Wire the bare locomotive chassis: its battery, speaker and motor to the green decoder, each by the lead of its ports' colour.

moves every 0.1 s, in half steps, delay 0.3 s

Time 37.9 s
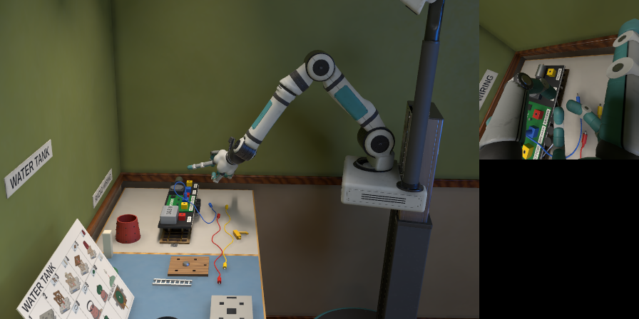C519 R479683739452559565535581453025t500480633i613463629m512516633r488516633l388464630e573566699

R513496546476556531500
R515498546476556531500
R515500546477556533500
R512500544479558532500
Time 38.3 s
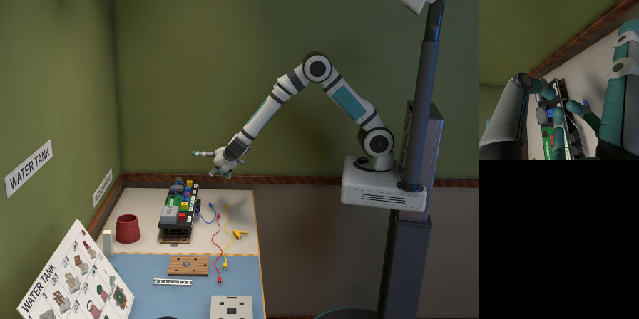C519 R482683749467563570492572431024t500480633i613463629m512516633r488516633l388464630e571567702

R512502542478558530500
R510506537479558532500
R509510535481558532500
R506514530480558530500
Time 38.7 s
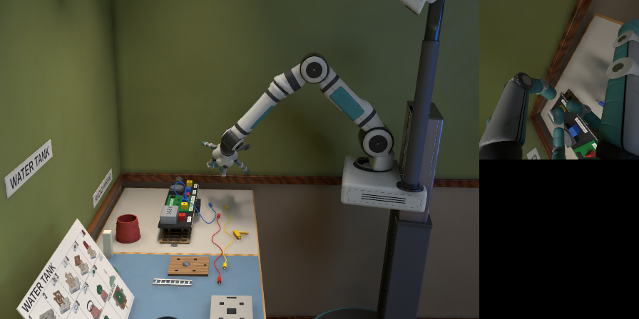C519 R485683759482569570447553434024t500480633i613463629m512516633r488516633l388464630e570569706

R505518528480558530500
R503526522482558529500
R500530519482560529500
R496536512482560527500
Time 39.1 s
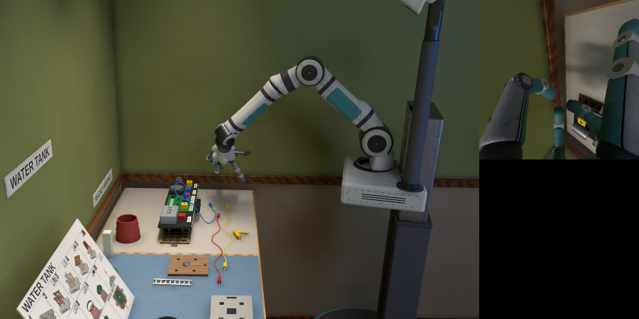C519 R486686765493575566417532455024t500480633i613463629m512516633r488516633l388464630e567572710

R494540508481560525500
R493544504481560525500
R493544504481562525500
R495546504482562523500
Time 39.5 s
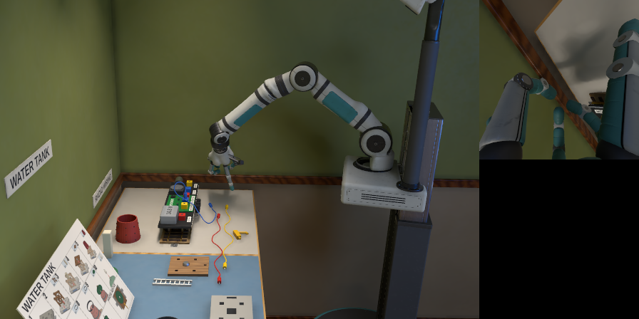C519 R486694768505584554400506499024t500480633i613463629m512516633r488516633l388464630e563578715

R493546504481560519500
R493546504482554516500
R494546502485546513500
R498546501492528509500
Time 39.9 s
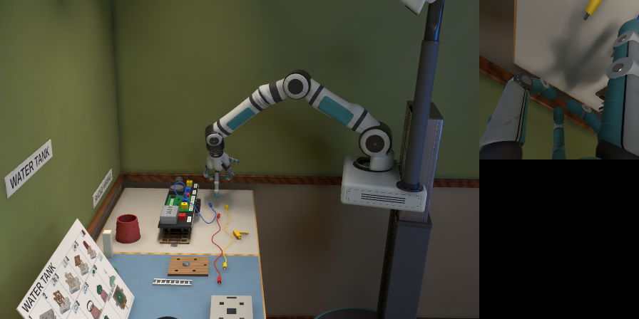C519 R484704768511592538411492544024t500480633i613463629m512516633r488516633l388464630e558587720

R503542501497512505500
R511530503499504503500
R520516508
R524506515
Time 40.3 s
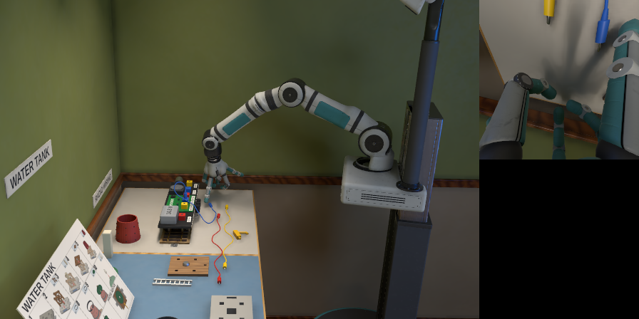C519 R483715769513595527427491568024t500480633i613463629m512516633r488516633l388464630e555596725

R526500521
R521498520
R515498514
R511498507
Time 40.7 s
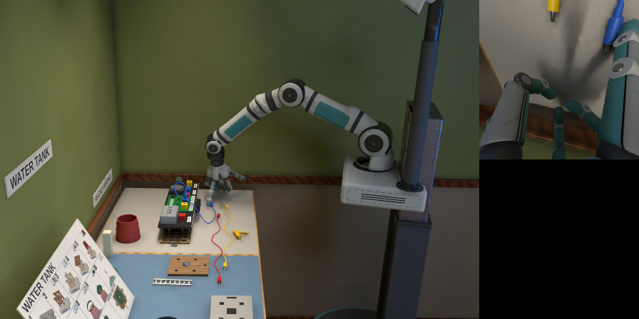C519 R487718771513596526428490569024t500480633i613463629m512516633r488516633l388464630e555597726

hold
hold
hold
R502492499497494499500
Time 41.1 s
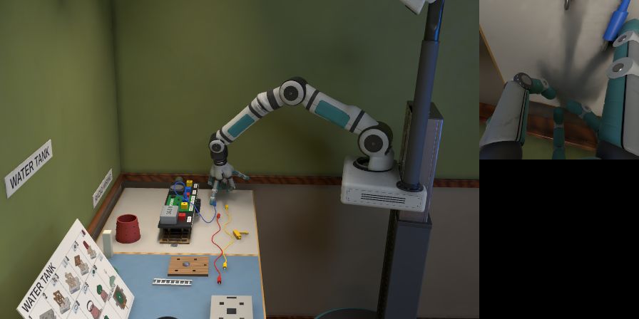C519 R489718773513596526428490569024t500480633i613463629m512516633r488516633l388464630e556595728

R500484500494488500500
R499472498489478499500
R498464492485466501500
R490468476481452500500
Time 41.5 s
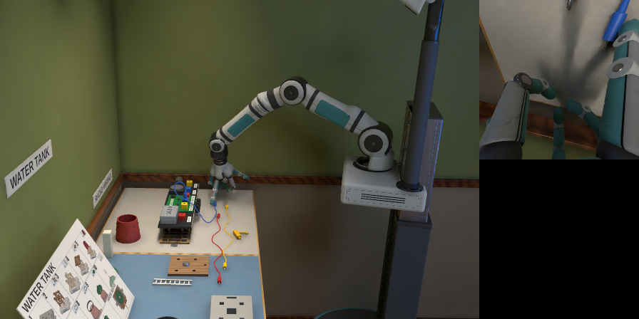C519 R489717773512596526426492567024t500480633i613463629m512516633r488516633l388464630e556595728

R484482457479440499500
R481494443479434499500
R481500441479434501500
R483500447480442502500
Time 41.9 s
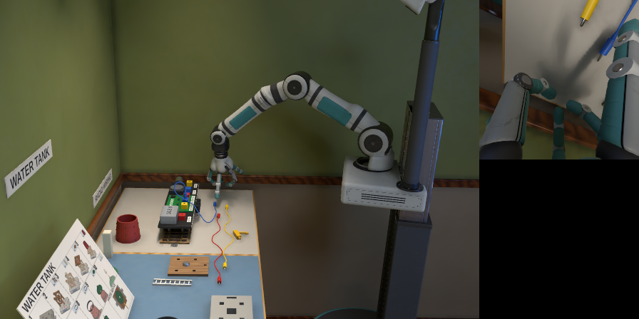C519 R487711769506598517410498544024t500480633i613463629m512516633r488516633l388464630e559589728

R486500456484452503500
R490500470490466503500
R494500483494480502500
R499498492496492501500
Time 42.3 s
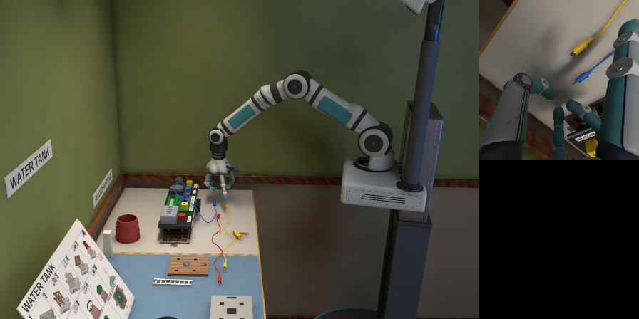C519 R483712757501600504400501500024t500480633i613463629m512516633r488516633l388464630e559588726

hold
hold
R503498501500500500500
R502500499
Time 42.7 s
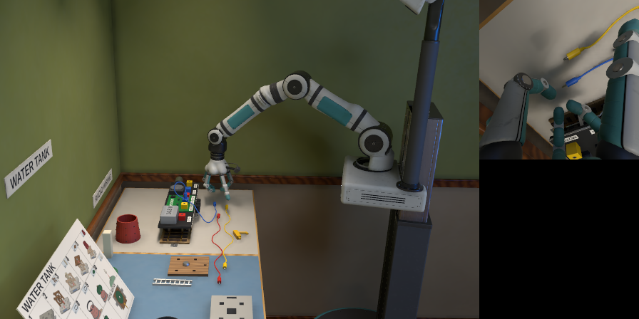C519 R481712754500600500401500487024t500480633i613463629m512516633r488516633l388464630e559588725

R499506492
R494516483
R490530470500498500500
R489544461
R491548467
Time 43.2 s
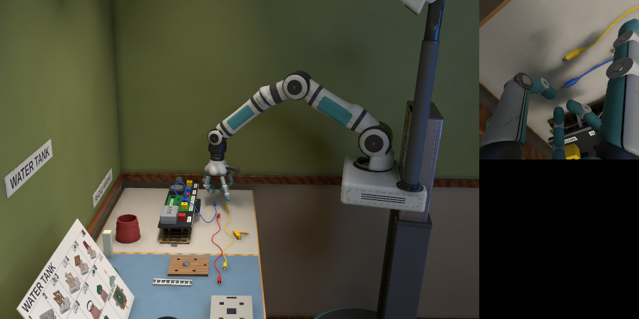C519 R481713752500600500401500487024t500480633i613463629m512516633r488516633l388464630e559589725

R496542482498498501500
R501532496
R502526499500500500500
R503512501
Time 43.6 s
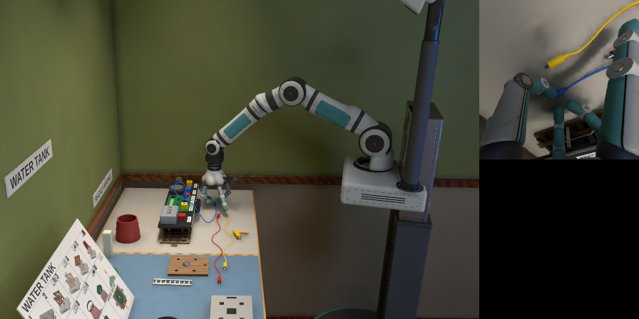C519 R479722746500600500401500486024t500480633i613463629m512516633r488516633l388464630e555594722

hold
R503500501
hold
Rt500502500m499499500r501499500l499500499
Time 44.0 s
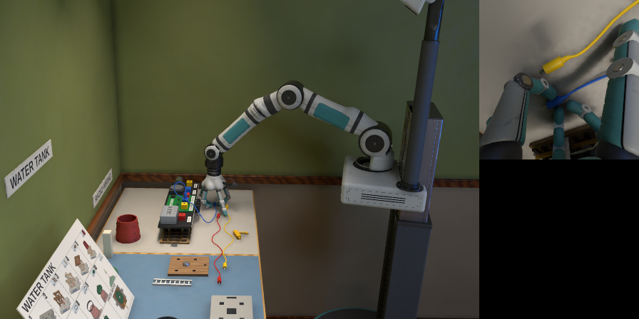C519 R478727745500600500401500485024t500480633i613463629m512516632r488516632l388464630e553598723

R502502499t500505500m497496500r503496500
R502504499
Rt500504500m497497500r503497500
Rt500504500m497497500r503497500
Rt500504501m497497501r503497501
Rt500501500m499500500r501499500
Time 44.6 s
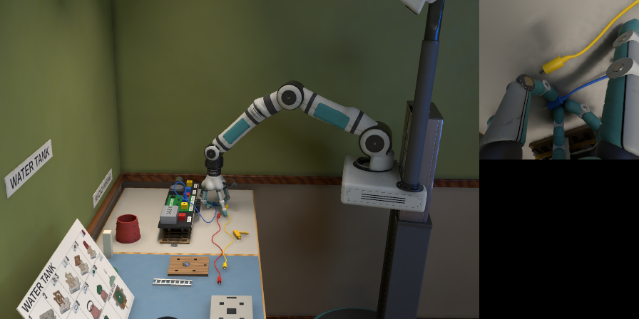C519 R478727745500600500401500485017t500484632i613463629m510513632r490513632l389464631e553598723

Rt500503497i497501503m498497497r502497497l501500500
R504504501t500506493i494502505m496495494r504495494l504501503
R506490500t500507494i492502507l506502505
R506474500t500507495m496494496r504495496l507502505
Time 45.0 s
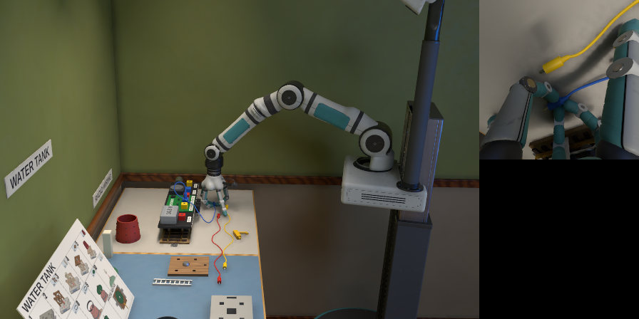C519 R478726745500600500401500485012t500486633i613463629m508511633r492511633l389464631e553598723

R511454501t500505497i494502505m497495497r503496497l505501504
R513442502t500504498i494502505m498496498r502497498l503500502
R511448503i495502504
R509466501
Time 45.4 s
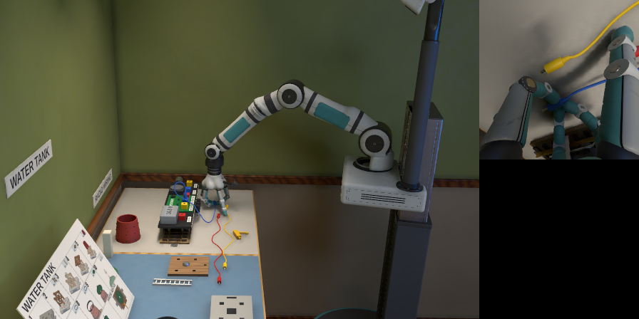C519 R479725745500600500401500485010t500487631i607465635m507511631r492511631l397467638e554596722

R504482501
Ri499500501l501501501
hold
hold
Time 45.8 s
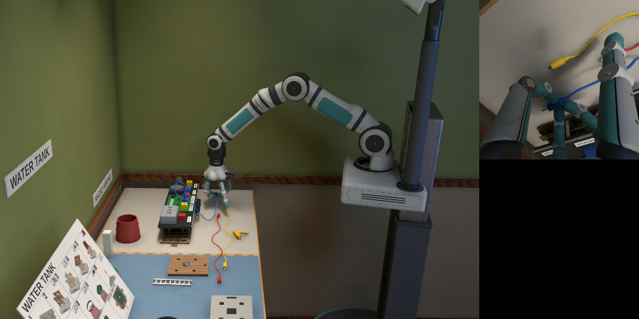C519 R481716745500600500401500485011t500487631i601467639m508511632r492511631l400467640e557589722

Ri503499498l497499498
Rl497499498
hold
Ri503499498l497499498
Ri503499498l497499498
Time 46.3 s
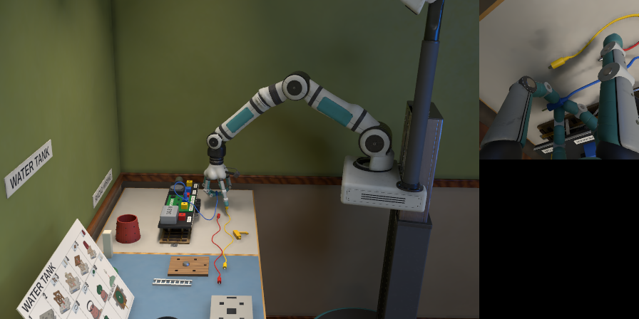C519 R481714745500600500401500485011t500487631i601467639m508511632r492511631l400468640e558588722

Ri503499498
Ri503499498l497499498
Ri503499498l497499498
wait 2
R503494501496504501500i507498494l493498494
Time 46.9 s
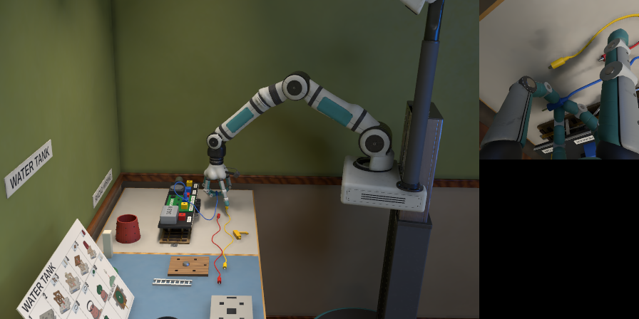C519 R481714745500600500401500485011t500487631i605466636m508511632r492511631l395466636e558588722

R503490501491510505500l493498494
R503482503482520508500l494498493
R503474503475530513500i506498493l494498494
R504468505467540515500i505498494l495498494
R502464506460546519500l494498493
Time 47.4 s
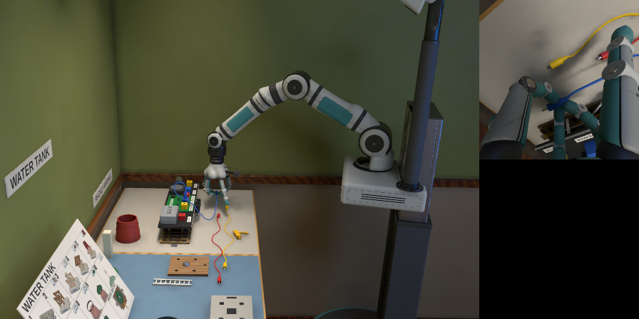C519 R481713745499600497401499489011t500487631i609464632m508511632r492511631l390464632e558588722

R499462504458550520500
R497462503458552520500
R492464501458552520500
R487466500459552522500
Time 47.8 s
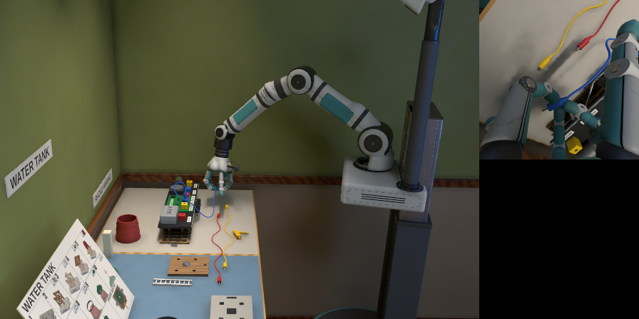C519 R481708745485596477402489518011t500487631i612463629m508511632r492511631l387463629e564583728

R481468500461554521500
R477468499462556519500
R470472497462554519500
R463474495464554520500
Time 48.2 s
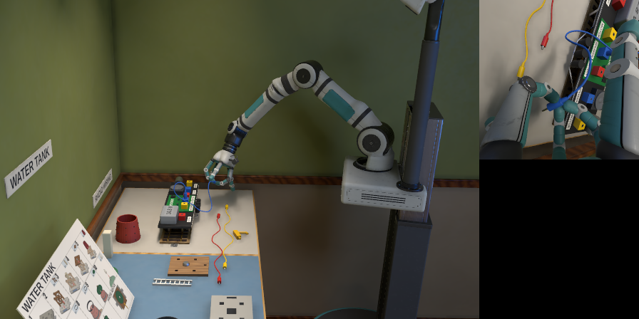C519 R478700745459582460419487557011t500487631i612463629m508511632r492511631l387463628e570579733

R453480497468554519500
R446484497471550516500
R440496497478538511500
R436506496486526509500
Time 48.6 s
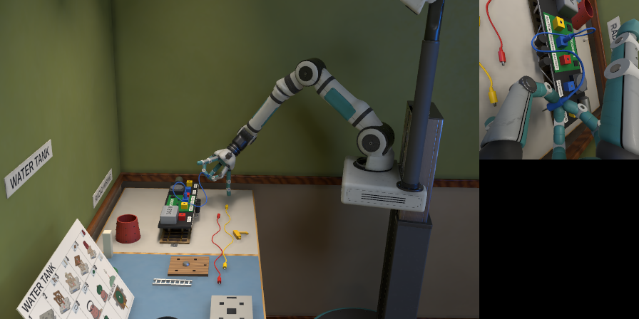C519 R471694745433564463450498586011t500487631i612463629m508511632r492511631l387463628e571577734

R440516497493514504500
R447520499
R460516499
R474510498501500502500
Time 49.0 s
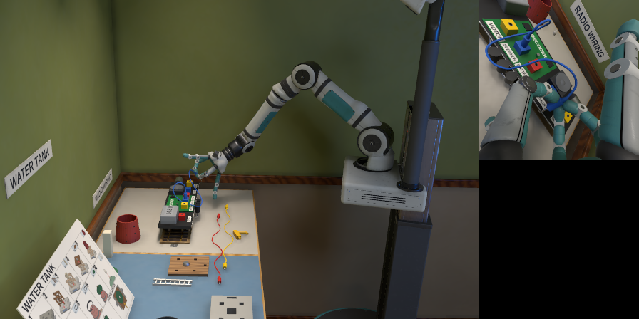C519 R457693744419552475476509597011t500487631i612463629m508511632r492511631l387463628e567581731

R489504499
R498500501
hold
hold
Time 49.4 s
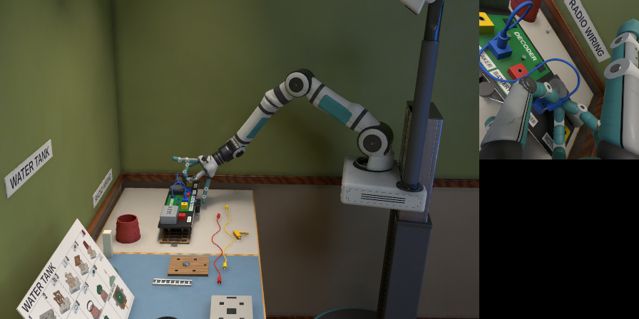C519 R448696744418552476478510597011t500487631i612463629m508511632r492511631l387463628e562588731

R496502499
R491504499
R489506497
R491506497
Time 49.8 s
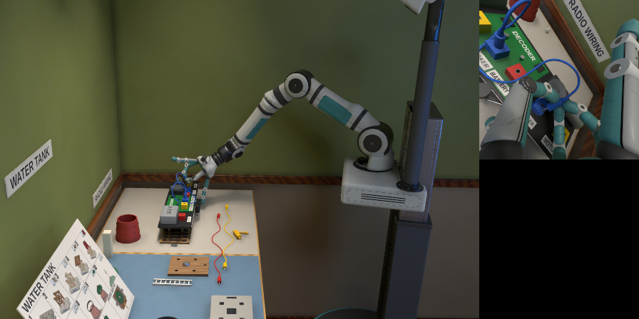C519 R447697744418551476478510597011t500487631i612463629m508511632r492511631l387463628e561588731

R495508497
R499506498
R502504499
R503504501
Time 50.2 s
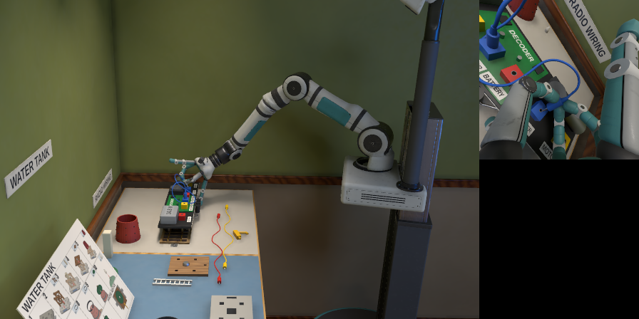C519 R445699743418552476478510597011t500487631i612463629m508511632r492511631l387463628e560591731

R503504501
hold
R504502501i506498494
hold
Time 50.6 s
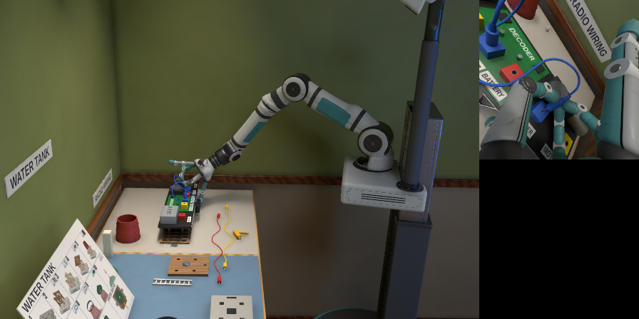C519 R444700743418551476478510597010t500487631i612463629m508511632r492511631l387463628e559592731

R509500501i505499495
R511498503i501500498
R515498501498500501500
R517498501i498501502
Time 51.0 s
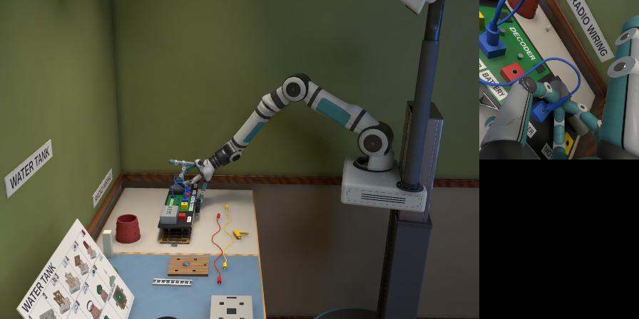C519 R445700743418552476478510597010t500487631i616462626m508511632r493511631l387463628e559592731

R520498502
R520500502498500501500
R515500501
R513500500
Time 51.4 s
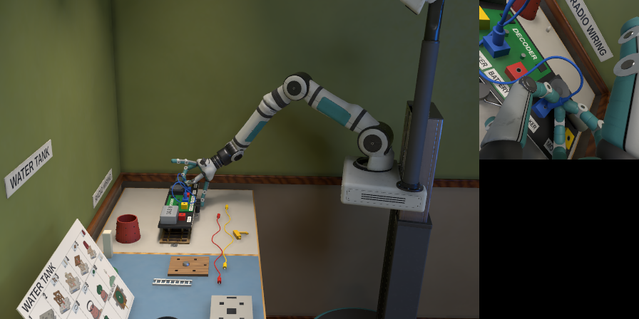C519 R447700744417551476478510597011t500487632i615463627m508511632r493511631l387463628e560591731

Ri497501503
R502500499
R500502500i497501502
R497504499
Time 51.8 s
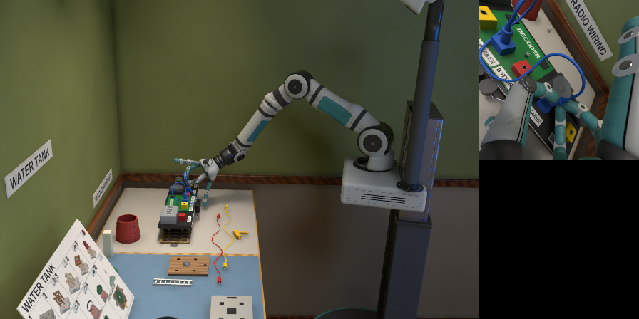C519 R450700744417551476478511597011t500487632i615463627m508511632r494512631l387463628e561589732

hold
R500502500499500498500
R502502499
hold
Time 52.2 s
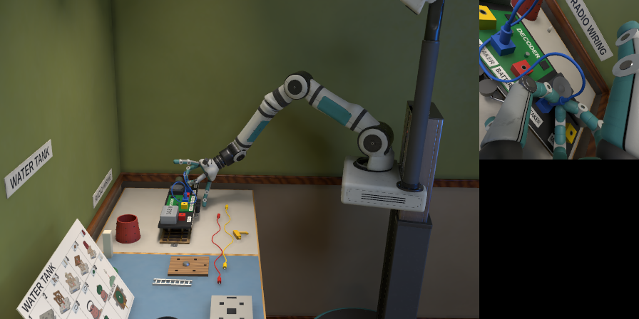C519 R449700744417551476478511597011t500487631i611464630m508511632r494512631l387463628e561590732

Rt500501499i501499500m499499499r499498500l501500501
R504502499t500508494i500500501m495493494r503493495l503501503
R506504498t500515487i497501503m491488488r507487489l506502505
R506506498t500520482i494502505m488484483r510483484l507502506
